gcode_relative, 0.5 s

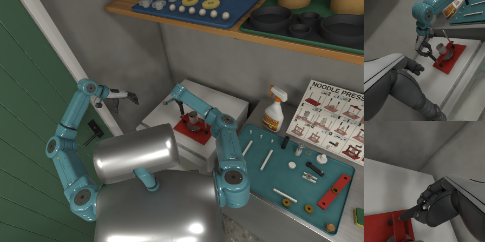R 671 -64 122, 3 -3 -100, 100 9 3, 14, tips 16 32 124, 24 60 125, 6 60 125. L 552 198 271, 0 0 -100, -50 86 0, 96, tips 15 12 123, 21 -106 124, 4 -106 125. Base. Camera -199 -162 986, 65 8 -76, -5 -99 -15

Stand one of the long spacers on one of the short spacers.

T1 G91 G1 X-0.2 Y-0.7 Z-25.1 A0.1 B0.4 C0.0 S0.2
